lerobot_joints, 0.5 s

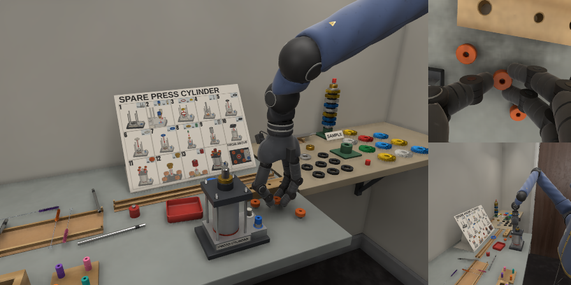R joints 141 24 -126 128 -53 30 -84, 567 -73 835, -1 0 -100, 6 -100 0, 12, tips 0 -18 176, 15 19 178, -15 14 178. Torso joints 385. Base. Camera 56 308 1234, 86 -36 -36, -39 -92 -2
{"j1.pos": 141.4, "j2.pos": 24.1, "j3.pos": -125.7, "j4.pos": 128.2, "j5.pos": -53.3, "j6.pos": 29.9, "j7.pos": -84.4, "grip.pos": 8, "thumb_x.pos": 0.0, "thumb_y.pos": -18.1, "thumb_z.pos": 176.0, "index_x.pos": 15.2, "index_y.pos": 18.6, "index_z.pos": 178.0, "middle_x.pos": -15.2, "middle_y.pos": 14.0, "middle_z.pos": 177.6, "t1.pos": 385.3, "forward.pos": 0.0, "left.pos": 0.0, "turn_left.pos": 0.0}

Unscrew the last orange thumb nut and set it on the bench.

{"j1.pos": 140.4, "j2.pos": 24.0, "j3.pos": -126.0, "j4.pos": 128.7, "j5.pos": -53.0, "j6.pos": 28.4, "j7.pos": -84.1, "grip.pos": 10, "thumb_x.pos": 0.0, "thumb_y.pos": -20.7, "thumb_z.pos": 176.3, "index_x.pos": 15.2, "index_y.pos": 20.7, "index_z.pos": 178.0, "middle_x.pos": -15.2, "middle_y.pos": 16.2, "middle_z.pos": 177.7, "t1.pos": 385.6, "forward.pos": 0.0, "left.pos": 0.0, "turn_left.pos": 0.0}
